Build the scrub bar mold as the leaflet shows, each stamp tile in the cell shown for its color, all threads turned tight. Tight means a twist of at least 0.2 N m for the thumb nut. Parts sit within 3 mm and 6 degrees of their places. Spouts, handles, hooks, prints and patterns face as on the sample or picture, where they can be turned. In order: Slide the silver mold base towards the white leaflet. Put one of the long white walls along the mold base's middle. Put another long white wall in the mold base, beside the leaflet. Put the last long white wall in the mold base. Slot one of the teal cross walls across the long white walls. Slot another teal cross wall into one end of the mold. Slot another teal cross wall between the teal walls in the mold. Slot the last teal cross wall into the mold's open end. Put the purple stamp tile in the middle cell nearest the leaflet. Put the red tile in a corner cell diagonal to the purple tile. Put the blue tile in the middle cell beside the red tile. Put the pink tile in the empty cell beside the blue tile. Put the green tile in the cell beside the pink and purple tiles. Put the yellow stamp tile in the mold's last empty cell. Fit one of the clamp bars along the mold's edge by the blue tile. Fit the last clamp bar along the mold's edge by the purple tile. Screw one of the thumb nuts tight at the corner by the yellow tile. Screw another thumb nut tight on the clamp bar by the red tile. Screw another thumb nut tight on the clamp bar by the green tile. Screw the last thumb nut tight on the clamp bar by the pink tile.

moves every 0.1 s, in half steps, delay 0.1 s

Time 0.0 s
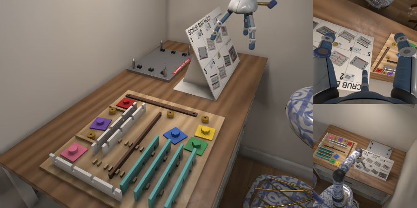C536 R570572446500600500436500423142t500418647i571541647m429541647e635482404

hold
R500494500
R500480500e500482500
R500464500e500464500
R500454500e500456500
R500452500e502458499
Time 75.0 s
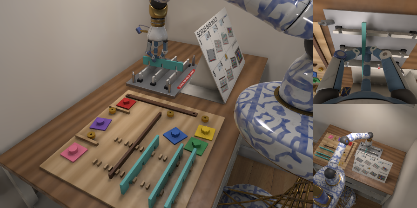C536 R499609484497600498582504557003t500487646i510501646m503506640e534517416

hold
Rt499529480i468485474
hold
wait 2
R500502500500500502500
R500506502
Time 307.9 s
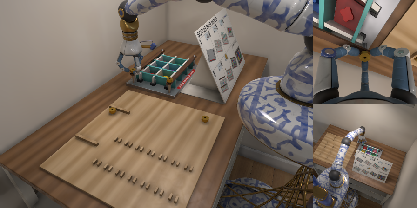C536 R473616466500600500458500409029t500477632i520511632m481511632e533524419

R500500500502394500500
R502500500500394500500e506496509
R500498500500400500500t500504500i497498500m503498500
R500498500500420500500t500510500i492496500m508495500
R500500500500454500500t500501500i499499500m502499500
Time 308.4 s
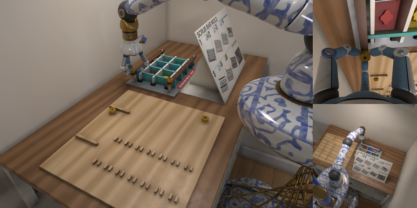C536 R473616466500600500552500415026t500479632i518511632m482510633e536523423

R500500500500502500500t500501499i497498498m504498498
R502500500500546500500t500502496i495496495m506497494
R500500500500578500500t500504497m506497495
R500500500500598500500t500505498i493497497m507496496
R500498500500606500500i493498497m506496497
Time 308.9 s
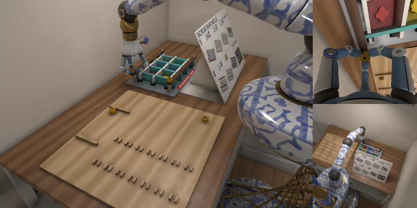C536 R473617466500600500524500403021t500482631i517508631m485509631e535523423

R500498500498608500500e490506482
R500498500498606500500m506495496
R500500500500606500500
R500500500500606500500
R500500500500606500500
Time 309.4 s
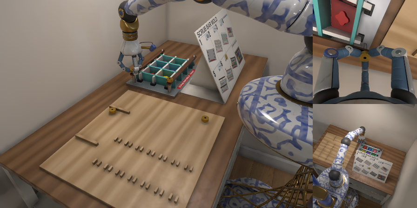C536 R473617466500600500429500429020t500482632i517509632m485510632e533524418

R500500500500606500500
R500498500498606500500
R500498500498606500500e491512486
R500500500500606500500
R500500500500606500500
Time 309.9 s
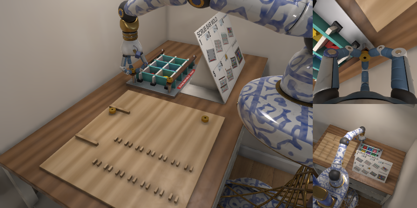C536 R473617466500600500403500524020t500482632i517509632m485509632e531526415

R500500500498606500500
R500500500498608500500
R500498500500608500500
R500498500500606500500e493510487
R500500500500606500500i493499496m506494496
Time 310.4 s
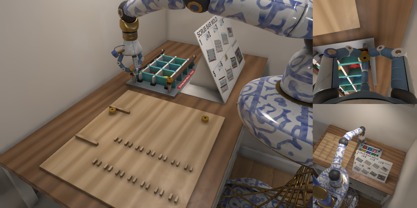C536 R473617466500600500470500596020t500482632i516509632m485509632e529529412

R500500500500606500500
R502500500498606500500
R502498500498606500500e495510489
R500498500500600500500t500502499i496498498m504497498
R500500500500580500500t500501500i499500500m501499500
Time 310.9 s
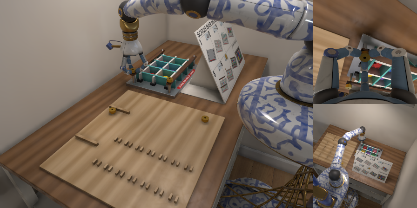C536 R473617467500600500566500575020t500482632i516509632m484509632e528532410

R501500498500548500500t500499500i501500500m499500500
R500500498500500500500t500498500i501501500m499500500
R500500500500454500500t500498499i501501499m498501499
R500500500502420500500t500498500i501501500m498501500
R500500500502402501500i501501500m498501500e502490501
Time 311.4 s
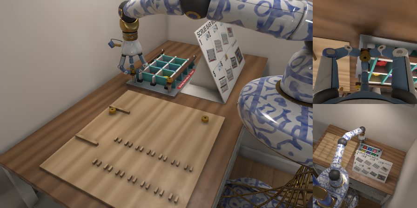C536 R473617466500600500569500572024t500480632i518510632m482510632e528532410

R500498500500396500500t500499500
R500498500500394500500
R500500502500394500500t500499500
R502500500502392500500m500501500e501494506
R500498500502394500500
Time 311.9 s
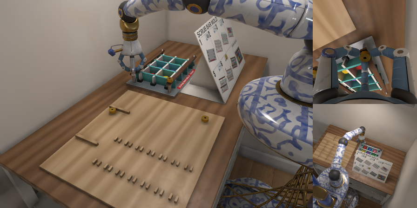C536 R473617466500600500475500597027t500478632i519511632m481510633e529530412

R500498500500394500500t500499501i501500501
R500500502500394500500
R500500500500394500500
R500500500500394500500e506494509
R502498500500394500500
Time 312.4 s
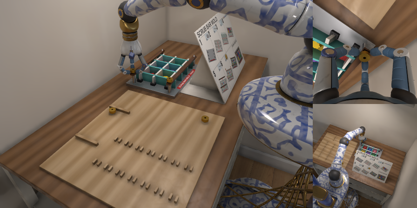C536 R473617466500600500404500529028t500478633i519511633m481511633e531527415

R502500500502394500500
R500500500502394500500
R500500500500394500500
R500498500500394500500e505496511
R500498500500394500500
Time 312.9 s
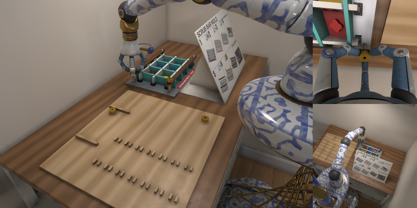C536 R473617466500600500426500433028t500477633i519511633m481511633e533525418

R500500500500394500500
R500500500502394500500
R500500500502394500500
R500500500500394500500
R500498500500400500500t500504500i496498500m503498500e506496509
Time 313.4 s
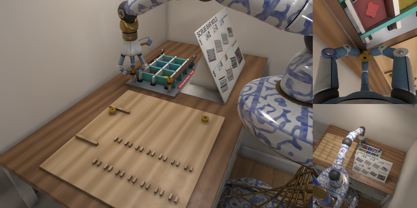C536 R473617466500600500519500402028t500477633i519511633m481511633e535524422

R502498500500422500500t500510500i495497500m504497500
R500500500500446500500t500505500m504497500
R500500500500474500500t500499500i500500499m504497500
Rt500500498i497498498m503499498
Rt500503497i495497496m505498496
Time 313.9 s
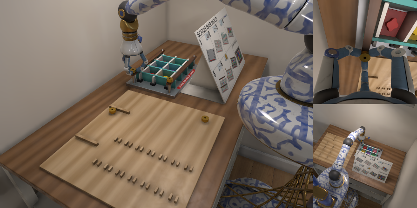C536 R473617466500600500567500425022t500481633i517510633m484509633e536523424

R500500500500500500500t500505497i493497496
hold
R500498500500506500500
R500498500500528502500m505498498
R500498500500552502500i494497497
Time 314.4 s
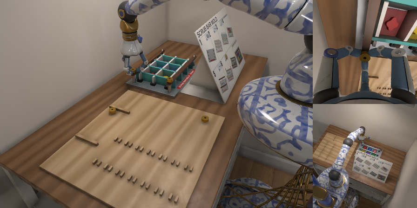C536 R473617466500600500563500422020t500482632i516509632m484509632e536523424

R500496500500578500500
R500498500498598500500t500504498m506496497
R500498500498606500500t500505498i492496496m506496496
R500498500500608500500t500505497i492496495m506495495e489506480
R500498498500606500500
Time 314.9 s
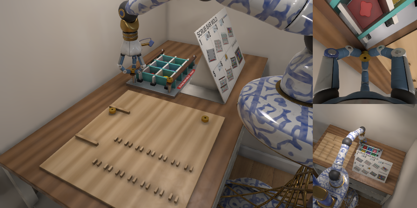C536 R473617466499600500483500401020t500482632i517509633m485509632e535523421

R500498498498606500500
R500498500498606500500i492497495m506496496
R500498500500606500500
R500498500500606500500e490508484
R500498500498606500500
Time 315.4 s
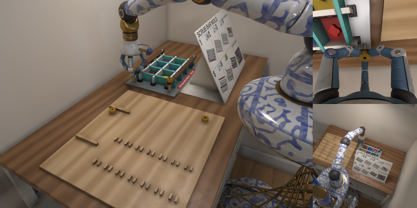C536 R473617466499600501407500463020t500482632i516508632m485509632e532525417

R500496500498606500500
R500498500498606500500
R500498500498608500500e491512486
R500496500498606500500
R500498500500606500500
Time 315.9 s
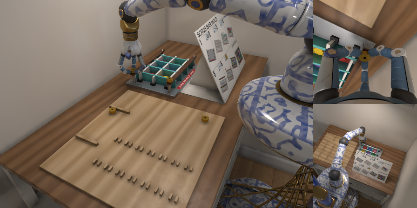C536 R473617466499600500421500561020t500482632i516508632m484509632e530527414

R500498500500606500500
R500498500498606500500
R500498500498606500500
R500498500498608500500
R500498500498606500500e493514489
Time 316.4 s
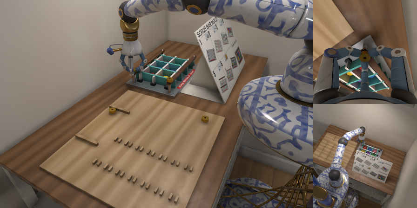C536 R473617466499600500511500599020t500482632i516508632m484509632e529530411

R500496500500606500500
R500496500500600498500t500503498i495498497m504497497
R500498500498580500500t500501499i499500499m501499499
R502498500500546500500t500499500i501500500m499500500
R502498500500498500500t500498500i501501500m499500500
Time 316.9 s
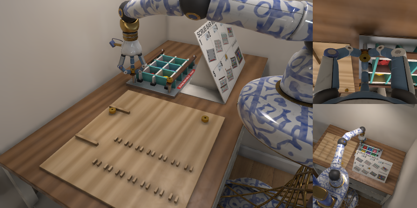C536 R473617467499600500583501555021t500482632i517509633m484509632e528533409

R500498500500456500500t500498500i501501500m498501500
R500498500502422500500t500497500i502501500m498501500
R500500500502400500500e503494503
R500500500500394500500
R500500500500394500500
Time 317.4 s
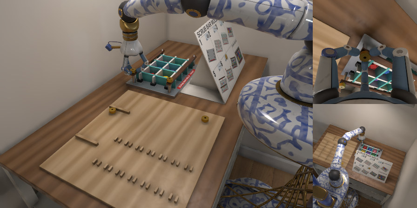C536 R473617466500600500536500593027t500478633i519510633m481510633e528531410

R502498501502394501500i500501500
R502498500502394500500e503492505
R500500498500394500500
R500500500500394500500
R500498502502394500500
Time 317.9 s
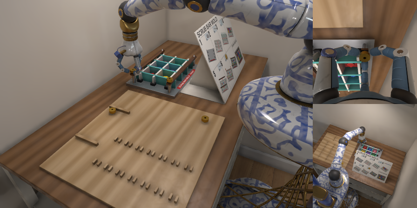C536 R473617466499600500439500579028t500478633i519511633m481511633e529529412

R500500500502394500500e504494509
R500500500500394500500m499501500
R502500500500394500500
R500498500502394500500
R500500500502394500500e504496507
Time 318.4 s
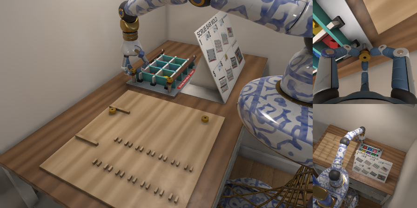C536 R473617466499600500401499488029t500478633i519511633m480511633e531526416

R500500500500394500500
R500500500500394500500
R502498500502394500500
R500498500502394500500
R500500500500394500500
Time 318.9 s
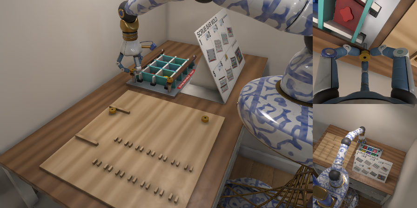C536 R473617466500600500459500409029t500478633i519511633m480511633e533524419

R500500500500394500500e506496509
R500500500500394502500
R500500498502400500500t500504500i496498500m504498500
R502498501502420500500t500510500i495497500m508495500
R500498500500446500500t500505500m509495500
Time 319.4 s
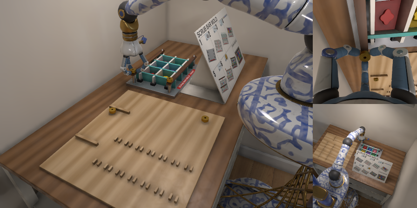C536 R473617466500600500552500415025t500480633i518510633m482511633e535523423

R500500500500474500500t500499500i500500499m502499500
Rt500500498i496498497m502499497
Rt500504497i493496495m505497495
R500500500t500505497
R500498500500506500500t500505497i492496495m507496495
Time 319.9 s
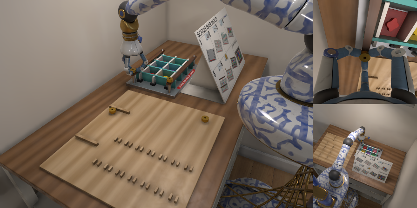C536 R473617466500600500566500425021t500482632i516509633m484509633e536523424

R500498498498526500500t500508495i488494492m512494492
R500500498498550500500t500509494i486493491m514493490
R500498498500574500500
R500498498500592500500t500509495i486493491m513492491e490504482
R500498498500600500500t500510493i484493489m515491489
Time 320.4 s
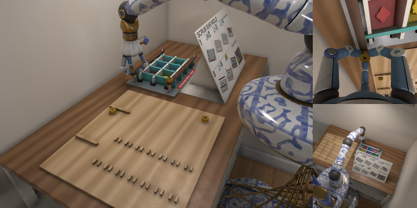C536 R473617466499600500527500404019t500483632i516508632m485509632e535523423

R500498500500602500500t500512492i482492487m516490487
R500498500498600500500t500513491i481492486m517489486
R500496500498600500500t500512492
R498496500500600498500
R498496500500600498500i482492487e490512484
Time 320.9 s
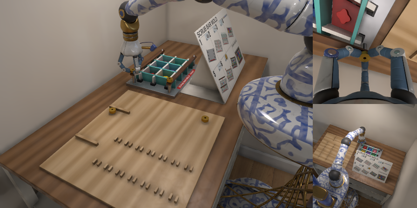C536 R473617466499600500435499424018t500483631i515507632m485509632e533524419

R500496500500600500500
R500496500500594500500
R500496500498576500500
R500496500498558500500
R500496500500552500500
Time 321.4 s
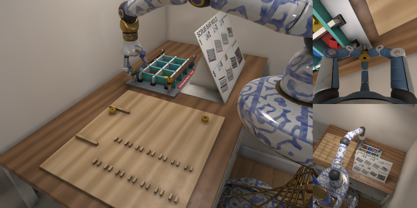C536 R473617466500600499400499497018t500483631i515507632m485509632e531526416

R500496500500552500500
R500496500500552500500i481494487
R500496500500552500500t500512493i482495488m515489487e495506487
R500496500500552500500t500513492i480494487m516488486
R500496500500552500500m516487486
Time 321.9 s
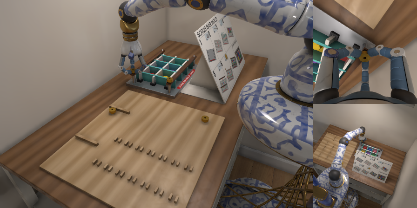C536 R473617466500600500411500546018t500483631i516506632m486510632e530527414

R500496500500552500500i480495487
R500496500498552500500m515486486
R500496500498552500500
R500496500500548500500i479496486m514484486
R500496500500534500500
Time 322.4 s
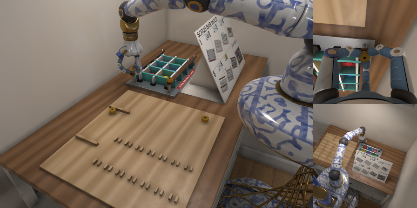C536 R473617466499600500443500582018t500483632i516506632m488512631e530529413

R500496498500522500500
R500496498500520500500m512482486
R500498498500518500500
R500498498500518500500
R500496498500518500500i480496486m511481486
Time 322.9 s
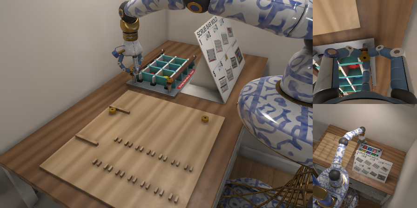C536 R473617466499600500461500592018t500483632i515507632m488512631e529529412

R500496498500518500500
R500500500500494500500
Ri480496487m510480486
hold
hold
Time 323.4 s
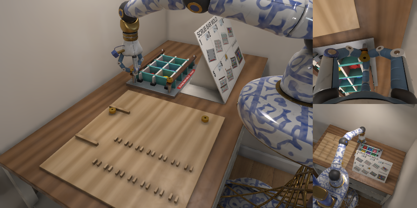C536 R473617467499600500463500593018t500482632i514509631m487511631e529529413

hold
Rt500508495i489496494m507488493
Rt500501500i499499500m501499500
Rt500499500i501500500m499500500
Rt500499500m499500500
Rt500498499i501501499m498500499
Rt500498499i501502499m498500499
Rt500495500i505503500m494500500
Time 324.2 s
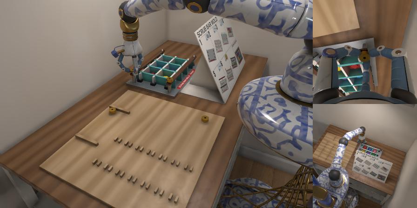C536 R473617466499600500463500593023t500480632i516509632m486513632e529529413

Rm493500501
Rt500498501m494499501
Rm498499501
hold
hold
R500480500
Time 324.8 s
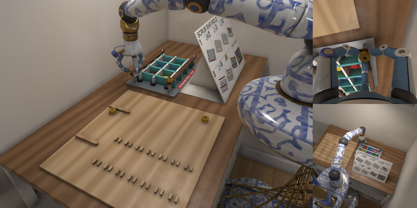C536 R473617466499600500463500593032t500476633i521512632m479512633e529529412

R505462495t500498500i502501501m498501500
R525460476500496500500
R547466454500490500500
R563478436500486500500i501500500
R571492428500484500500e524422429
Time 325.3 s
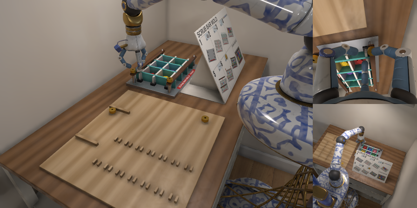C536 R478609461499600500460500592035t500474633i522513633m478513633e531517405

R576498423500484498500e527432432
R576500423499484496500
R577502425500482498500
R577502425500484498500
R576502423500484498500
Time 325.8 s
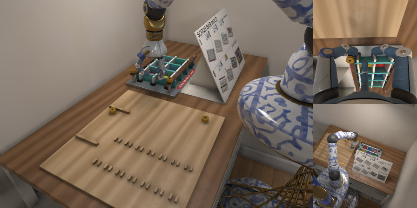C536 R499608441498600500446499584036t500474633i523513633m477513633e540497389

R576502423500482498500
R577504424499484496500e547458464
R575508425499484496500e544464467
R575512425500484498500e544466477
R575516425500484498500
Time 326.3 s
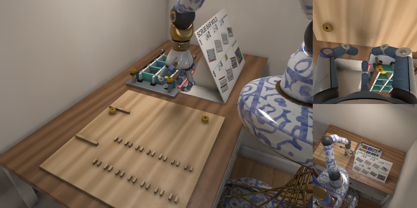C536 R520609420499600500434499575036t500474633i523513633m477513633e554483379

R572526430500484498500
R565534435500486498500
R548542452500490498500
R532546468500492500500
R517538484
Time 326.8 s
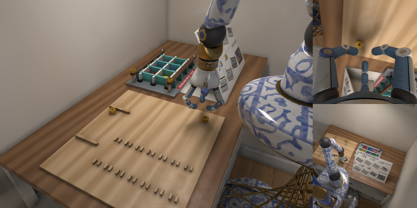C536 R539617402500600500424499565036t500474633i523513633m477513633e560479379

R507526494
R503512497
R500504500
R500500500
hold
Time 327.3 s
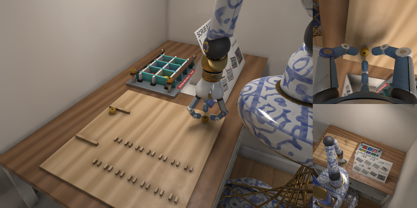C536 R541624399500600500423499564036t500474633i523513633m477513633e556481385

R500502500
R501514506500498498500
R505526511500496498500
R502528510
R501524506
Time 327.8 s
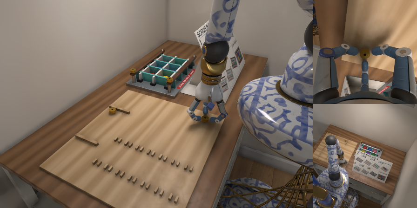C536 R542628401501600500422501562036t500474633i523513633m477513633e553484389

R500512502
hold
hold
R500500500t500503500i497499500m503498500
Rt500509500i493496500m508495500
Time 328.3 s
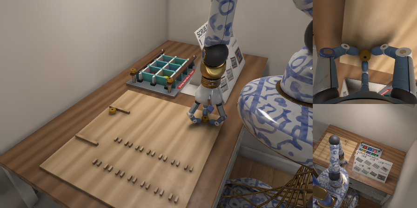C536 R542630401500600500422501562036t500474633i523513633m477513633e551486396

Rt500512500i489494500m511494500
Rt500500499i498499499m502499499
Rt500501498i496498497m504498497
Rt500503496i493496494m506496494
Rt500506497i492495494m508495494
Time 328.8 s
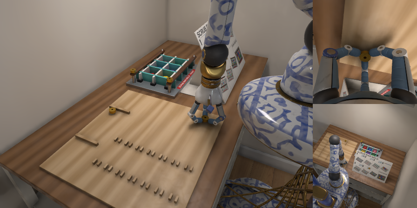C536 R542630401500600500422501562022t500480632i517510632m484509632e551486396

Rt500506497i492495495m508496495
hold
Rt500505498
hold
R500496500
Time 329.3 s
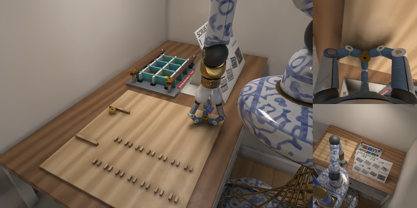C536 R542630401500600500422501562020t500482631i516509631m485508631e551486396

R498482500
R493466504e519480432
R481448517498500500500e528476419
R467436532
R452438548
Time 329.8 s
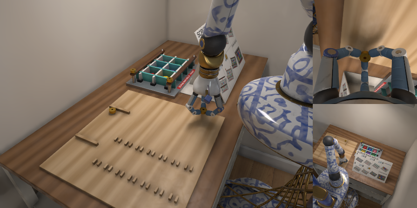C536 R539621404500600499422501562020t500482631i516509631m485508631e556482384

R443450563501498498500
R437464574
R439474580
R444480585500498500500e463528527
R449484588e461532534
